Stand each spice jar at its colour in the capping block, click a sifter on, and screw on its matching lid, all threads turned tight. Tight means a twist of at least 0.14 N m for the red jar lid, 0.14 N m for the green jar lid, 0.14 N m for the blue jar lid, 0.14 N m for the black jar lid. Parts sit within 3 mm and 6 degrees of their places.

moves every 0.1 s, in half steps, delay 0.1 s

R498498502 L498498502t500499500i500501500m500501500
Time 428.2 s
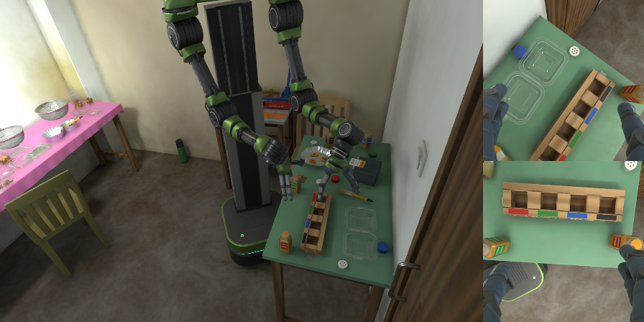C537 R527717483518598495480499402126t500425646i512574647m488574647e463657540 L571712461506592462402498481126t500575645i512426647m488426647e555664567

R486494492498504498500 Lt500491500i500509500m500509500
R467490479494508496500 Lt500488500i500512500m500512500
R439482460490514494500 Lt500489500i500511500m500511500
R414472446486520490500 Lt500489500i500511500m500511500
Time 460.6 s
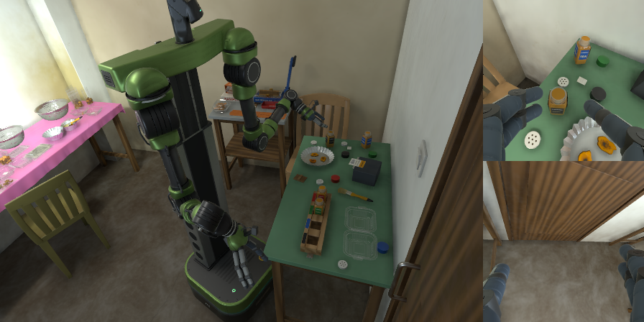C537 R488710383544572446464459416126t500425646i512574647m488574647e422709462 L590727615575565509511500401049t500533646i512467647m488467647e495709562

hold
L500520506
L502540510
L504554512
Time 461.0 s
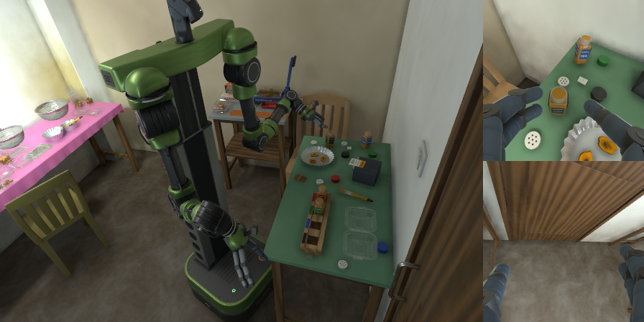C537 R488710383544572446464459416126t500425646i512574647m488574647e422709462 L591729616575565509511500401049t500533646i512467647m488467647e495709562

L504552512
L502536510
hold
L498504502
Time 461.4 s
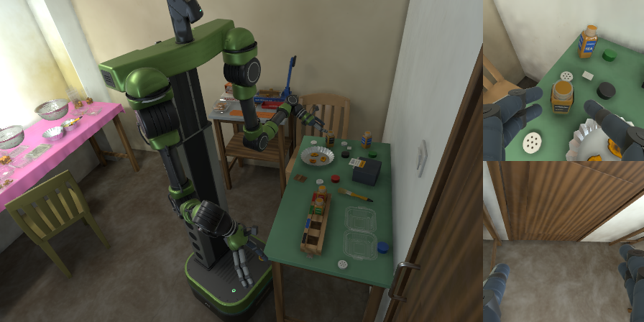C537 R488710383544572446464459416126t500425646i512574647m488574647e422709462 L592737618575565508511500401049t500533646i512467647m488467647e495709563

hold
hold
L506512500t500503500i500498500m500498500
L514528500
L524544499500498498500
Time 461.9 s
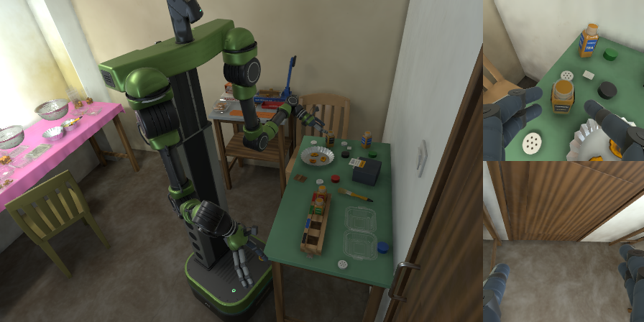C537 R488710383544572446464459416126t500425646i512574647m488574647e422709462 L592739618575565509511500401051t500534646i512467647m488467647e495709563

L530552501
L534556503
L534552503
L528544503
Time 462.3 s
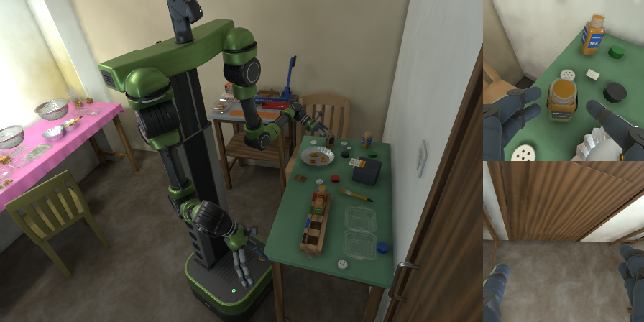C537 R488710383544572446464459416126t500425646i512574647m488574647e422709462 L598748618576565509512500401053t500536646i512466647m488466647e497709564

L522534503
L512520502
hold
hold
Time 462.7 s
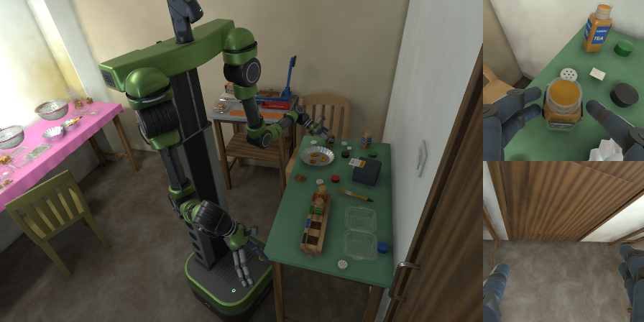C537 R488710383544572446464459416126t500425646i512574647m488574647e422709462 L602753618576565509512500401053t500536646i512466647m488466647e500708567

hold
Lt500496500i500504500m500504500
Lt500495500i500505500m500505500
Lt500495500i500505500m500505500
Lt500494500i500505500m500506500
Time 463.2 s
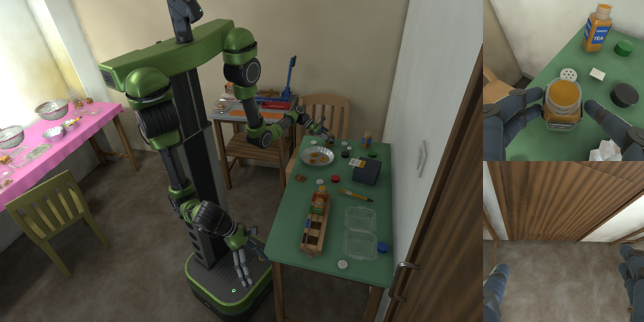C537 R488710383544572446464459416126t500425646i512574647m488574647e422709462 L602754618576565509512500401047t500533646i512469647m488469647e500708567

Lt500494500i500505500m500506500
Lt500494500i500505500m500506500
Lt500495499i500504499m500504499
Lt500485495i500511497m500511497
Lt500475490i500519494m500519494
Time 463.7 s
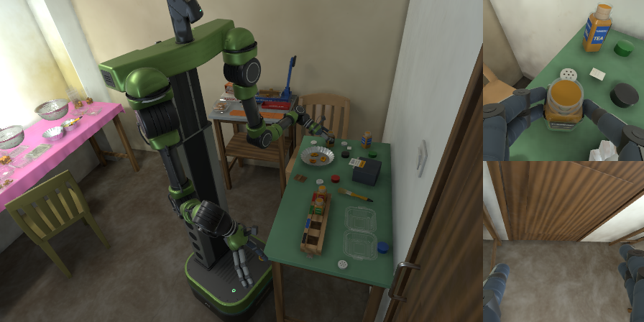C537 R488710383544572446464459416126t500425646i512574647m488574647e422709462 L602753618576565509512500401039t500529646i512472647m488472647e500708567

Lt500473488i500521493m500521492
L498494502t500473489i500522493m500523492
L496474502500502500500t500474490
L498446500500504500500i500523493
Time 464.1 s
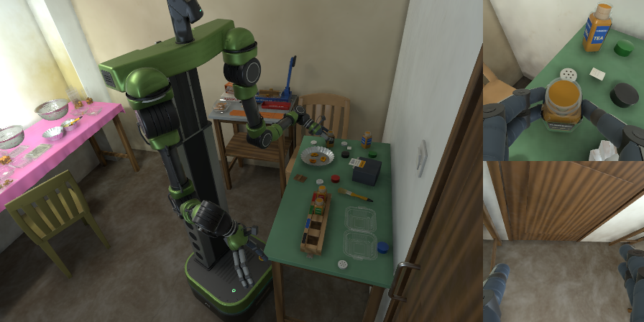C537 R488710383544572446464459416126t500425646i512574647m488574647e422709462 L602753618576565509512500401037t500526644i512472647m488472647e500708567

L498412498500506500500
L498388490500506498500
L499382466500508498500
L502392436500508500500
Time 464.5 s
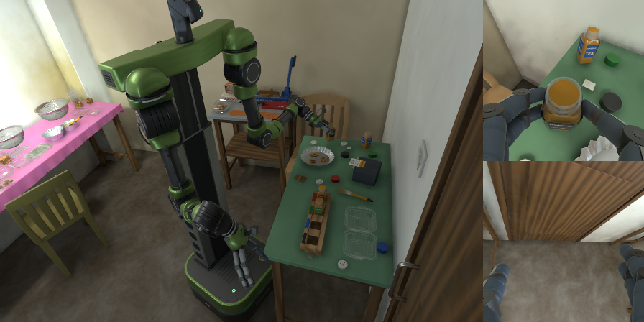C537 R489710383544572446464459416126t500425646i512574647m488574647e422709462 L602739617576565507509500400037t500526644i512472647m488472647e500708567

L507424404500508500500
L511454384500508500500
L510480370498508498500
L512492366498510498500
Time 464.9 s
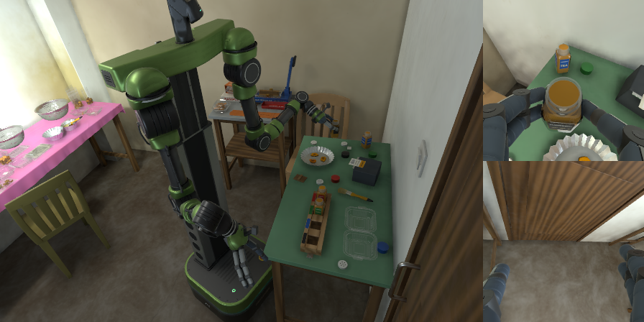C537 R488710383544572446464459416126t500425646i512574647m488574647e422709462 L604726598576565503504500400037t500526644i512472647m488472647e496709560

L510498364500510498500
L510498366500510498500
L510498366500508498500
L508498366498508498500
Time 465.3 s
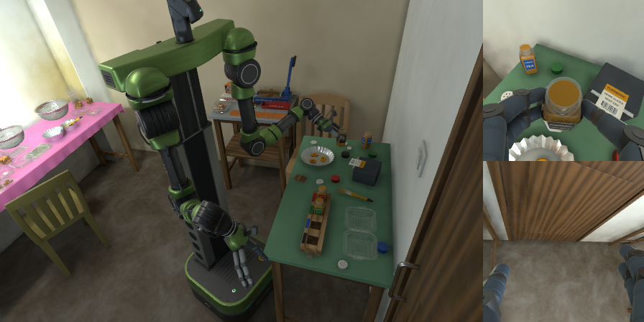C537 R488710383544572446464459416126t500425646i512574647m488574647e422709462 L606726577576565500499501400037t500526644i512472647m488472647e491710556

L504498364498510500500
L500498364498510500500
L492500364500510500500
L486498364500508498500
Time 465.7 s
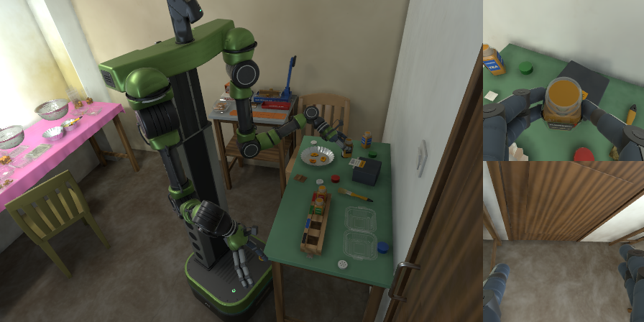C537 R488710383544572446464459416126t500425646i512574647m488574647e422709462 L608726553576565496494500400037t500526644i512472647m488472647e485710553

L478498367500508498500
L472498367498510500500
L466498369498510500500
L458500371498510500500
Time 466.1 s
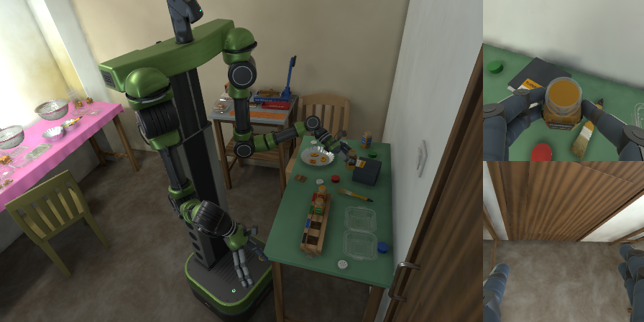C537 R488710383544572446464459416126t500425646i512574647m488574647e422709462 L604726530576565492490501401037t500526644i512472647m488472647e480709554

L450500375500510498500
L444498378500510498500
L437500380498510500500
L431498382498508500500t500475491i500523492
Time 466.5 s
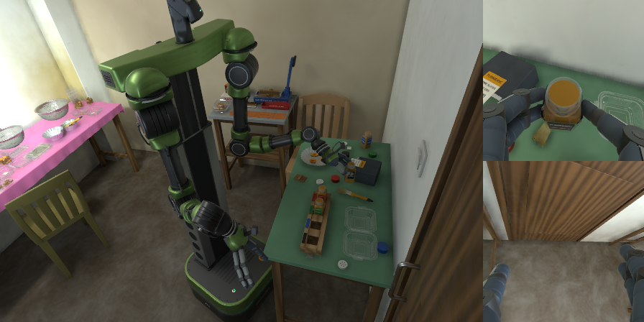C537 R488710383544572446464459416126t500425646i512574647m488574647e422709462 L596727508576564489484501401037t500526644i512472647m488472647e477709558

L423500388498508500500
L417498392498510500500
L411500396498510500500
L407498399500510500500
